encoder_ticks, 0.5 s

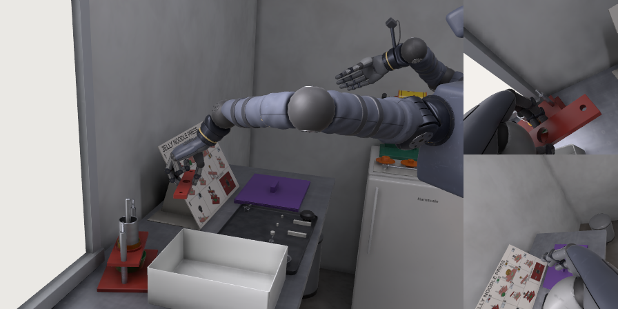R joints 95 12 -64 122 47 -99 162, 458 109 504, 38 84 -38, 81 -50 -30, 96, tips 15 -12 123, 21 106 124, 4 106 125, -13 107 122, -28 104 102. L joints 37 105 -51 99 66 -56 69, 415 657 245, 3 -3 -100, -55 -84 0, 28, tips 15 -26 124, 24 -69 125, 6 -69 125, -10 -42 56, -22 -42 51. Torso joints 849. Base. Camera -732 1150 711, 84 -46 -30, -47 -88 4
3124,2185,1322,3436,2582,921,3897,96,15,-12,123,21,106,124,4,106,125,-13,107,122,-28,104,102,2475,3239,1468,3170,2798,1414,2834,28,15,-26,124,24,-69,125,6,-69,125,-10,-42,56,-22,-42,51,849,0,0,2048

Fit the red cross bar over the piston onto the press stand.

3124,2186,1323,3437,2583,921,3897,96,15,-12,123,21,106,124,4,106,125,-13,107,122,-28,104,102,2481,3108,1547,2839,2826,1405,2591,13,19,-59,110,22,-51,120,5,-51,118,-10,-42,57,-21,-41,51,849,0,0,2048
